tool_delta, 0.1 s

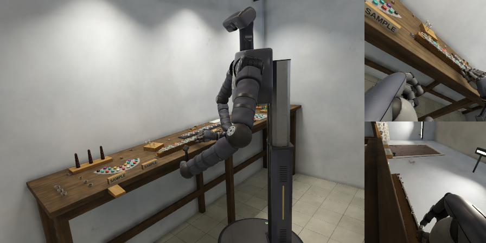R 51 483 1540, -86 36 36, -51 -66 -55, 1, tips 16 35 124, 16 56 125, 7 45 62, -10 43 56, -22 42 51. L 25 508 1215, 63 24 74, 78 -22 -59, 28, tips 16 -17 107, 17 -77 108, 6 -44 74, -10 -40 66, -21 -39 60. Base. Camera 521, -2 22 98, 100 9 0

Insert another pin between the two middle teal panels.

R499499500500500500502t500498500i500502500m500500500r500499501l501499501 L500500500500500500499t500500500i500500500m500500500l500500500 B500500500
